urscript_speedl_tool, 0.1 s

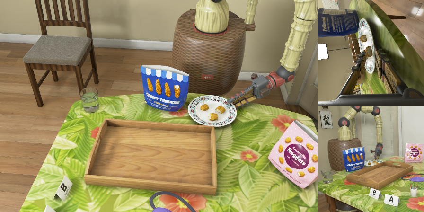R 332 918 1127, -88 36 -32, 34 93 13, 26. Camera 1696, 0 64 77, 100 0 0

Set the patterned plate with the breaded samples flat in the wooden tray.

speedl(in_tool([0.000, 0.000, 0.000, 0.00, 0.00, 0.00]), a=5)
rq_move(255)
